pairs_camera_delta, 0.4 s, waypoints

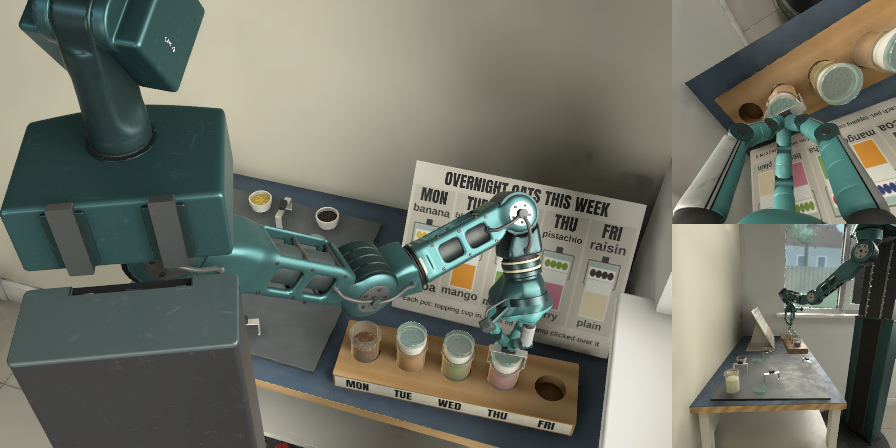R 297 196 1311, 2 72 69, -27 -66 70, 0, tips 0 -7 154, 7 4 154, -8 4 154. Base. Camera 2012, -2 -72 -70

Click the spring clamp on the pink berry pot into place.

position x=-1 y=+8 z=+7 thumb thumb_x=+0 thumb_y=+8 thumb_z=-4 index index_x=-10 index_y=-5 index_z=-5 middle middle_x=+8 middle_y=-5 middle_z=-6 | base forward=+0 left=+0 turn_left=+0.0
